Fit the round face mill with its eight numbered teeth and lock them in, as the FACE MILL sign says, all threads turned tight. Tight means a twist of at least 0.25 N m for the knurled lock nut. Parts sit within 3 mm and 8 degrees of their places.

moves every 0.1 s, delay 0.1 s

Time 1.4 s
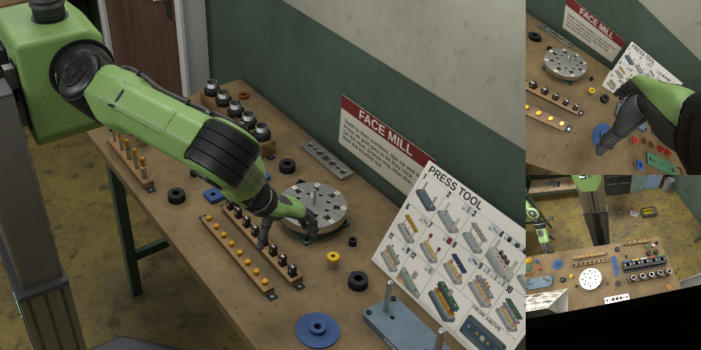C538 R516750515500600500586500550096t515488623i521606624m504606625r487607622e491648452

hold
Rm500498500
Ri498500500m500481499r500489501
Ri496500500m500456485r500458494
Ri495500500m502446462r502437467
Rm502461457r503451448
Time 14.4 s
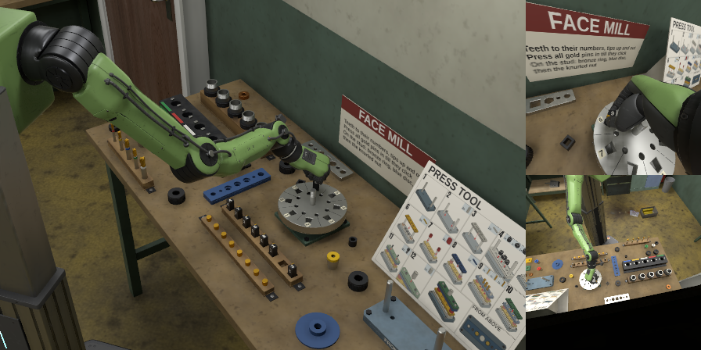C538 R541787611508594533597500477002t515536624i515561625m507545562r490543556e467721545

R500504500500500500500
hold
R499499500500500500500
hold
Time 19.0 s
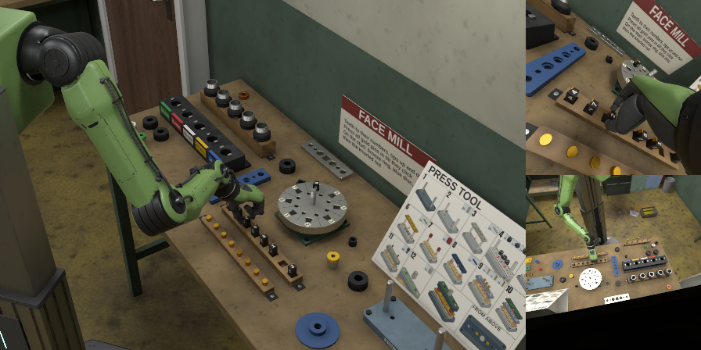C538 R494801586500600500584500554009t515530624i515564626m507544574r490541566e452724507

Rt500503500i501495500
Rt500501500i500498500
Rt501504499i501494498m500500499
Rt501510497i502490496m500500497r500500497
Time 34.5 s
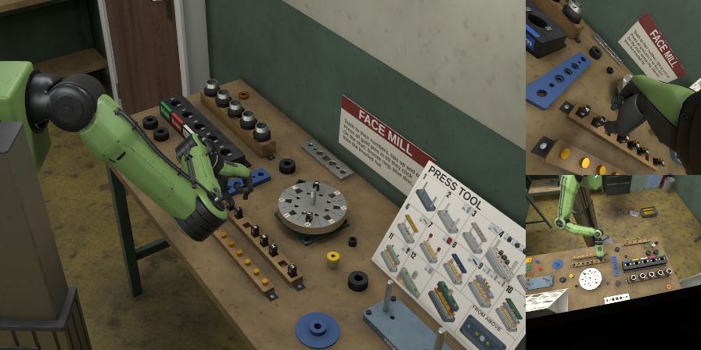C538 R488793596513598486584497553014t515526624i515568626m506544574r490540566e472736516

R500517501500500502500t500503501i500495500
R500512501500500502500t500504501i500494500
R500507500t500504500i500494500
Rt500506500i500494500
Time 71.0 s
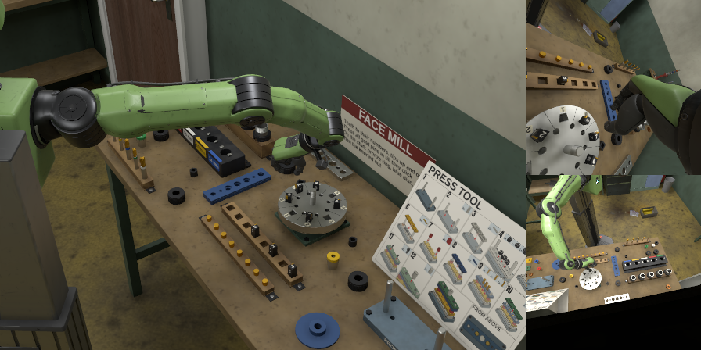C538 R522770599508594534403499524014t515526625i515568625m506543574r490540566e498682543

R497517509503521502500
R495526514502525499500
R493530516501527495500
R493529516500527493500
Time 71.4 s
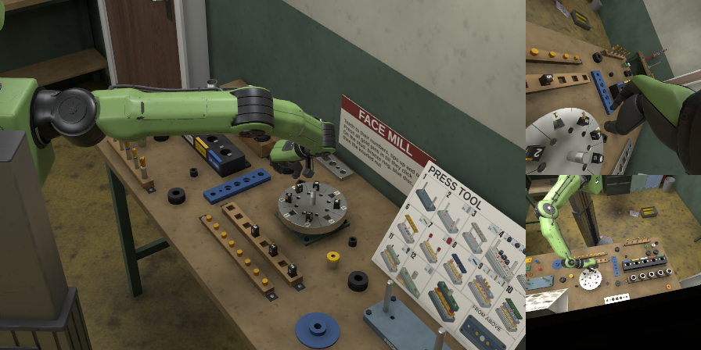C538 R521775602513593535411496544015t515526625i515568625m506543574r490540566e499686537

R495524513501525492500
R496518510502523491500
R495513507502522491500
R494509504502521491500
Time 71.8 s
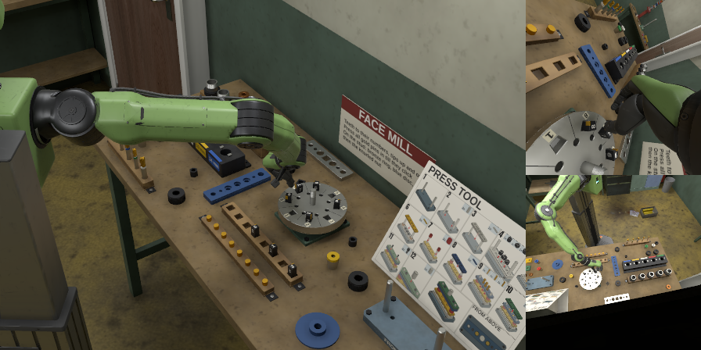C538 R519787608536590526436504577015t515526625i515568625m506543574r490540566e499689532

R493504501502521491500
R493500498502521491500
R492497495502522491500
R491493490502523491500
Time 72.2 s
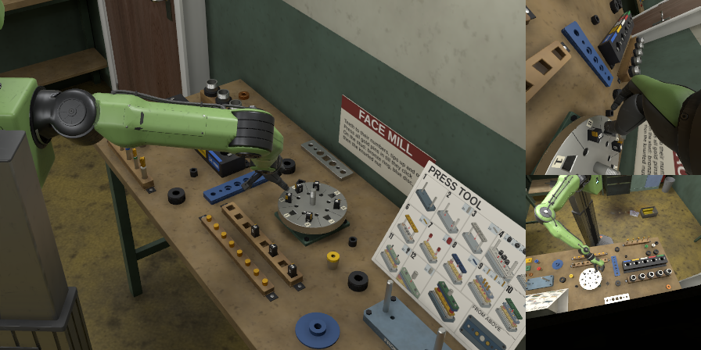C538 R517789608552584515460508591015t515526625i515568625m506543574r490540566e499693529

R490488486503525491500
R488484481504527492500e497513488
R486482477506529493500e494524482
R485480474507532494500e490534478
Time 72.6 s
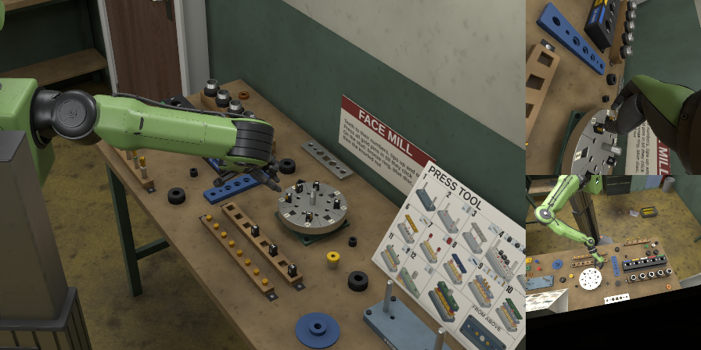C538 R513784602565576496500506600015t515526625i515568625m506543574r490540566e498697526

R484480472507533496500
R484484472508534499500
R485490474509533502500
R486501474507533504500
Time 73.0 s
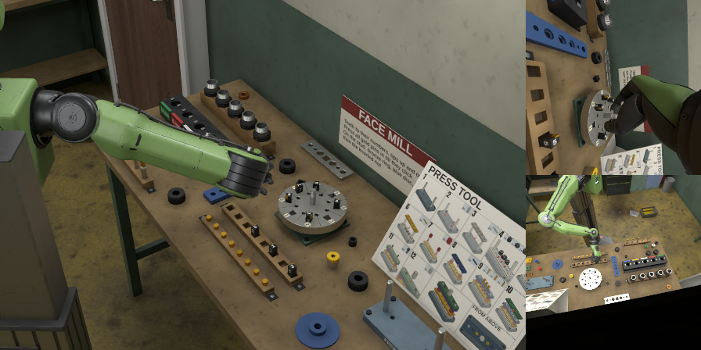C538 R507777591563574476540496592015t515526625i515568625m506543574r490540566e494712518

R487513474505532506500
R491527479504525507500
R496534487502516507500
R500532494501508506500
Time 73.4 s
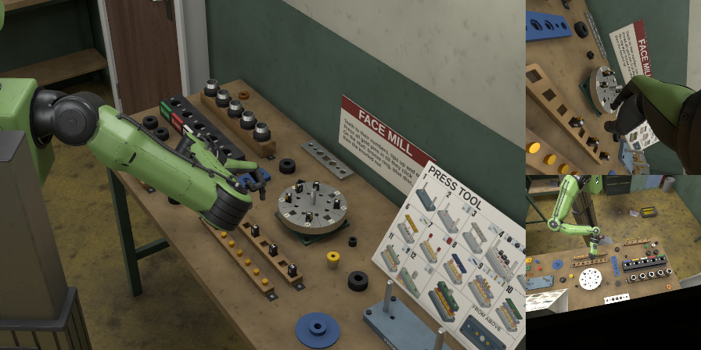C538 R499782579539582459579492561015t515526625i515568625m506543574r490540566e484729515

R501525498501503505500
R500518500501500504500
R500512500
R500506500500500501500
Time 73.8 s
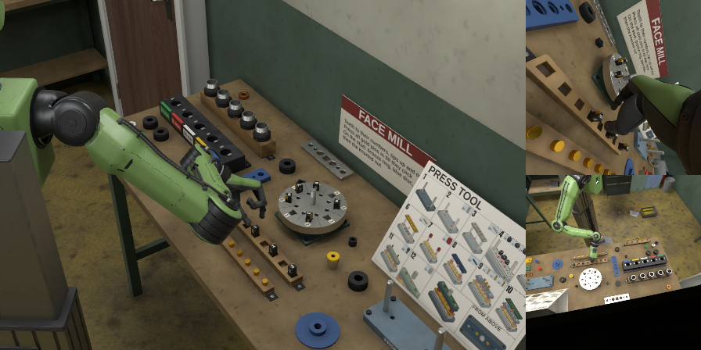C538 R499793578530586457584498554015t515526625i515568625m506543574r490540566e479736513

hold
hold
hold
R501504500501500501500
R501508500
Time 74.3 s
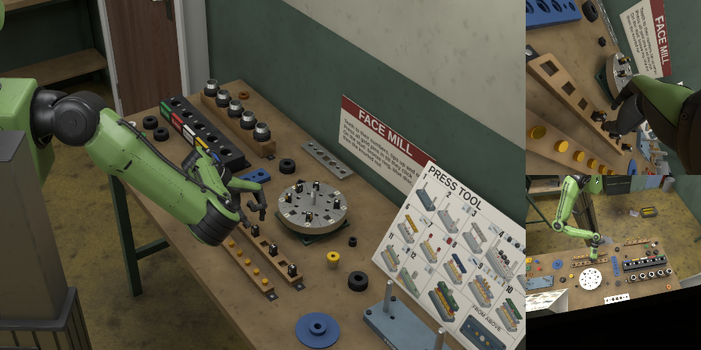C538 R499795578529586457584499554015t515526625i515568625m506543574r490540566e479737513

R501512500501500502500
R501513501500500503500t500505500i499497500
R500511500t500506500i499496500
R500508500500500502500t500506500i500496500
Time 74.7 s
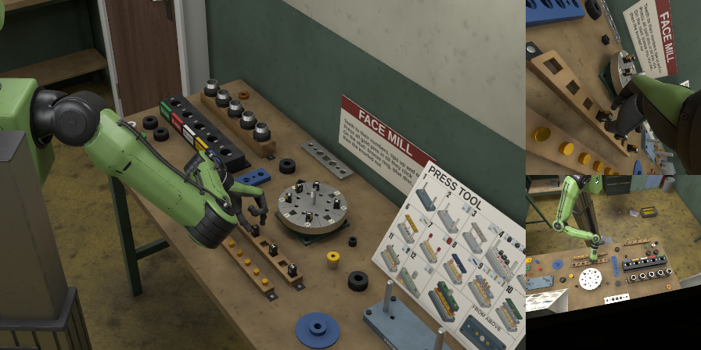C538 R499799578527587458584500554014t515526625i515568625m506543574r490540566e477738513

Rt500505500i500495500
Rt500505500i500495500
Rt500505500i500495500
Rt500502499i500499499
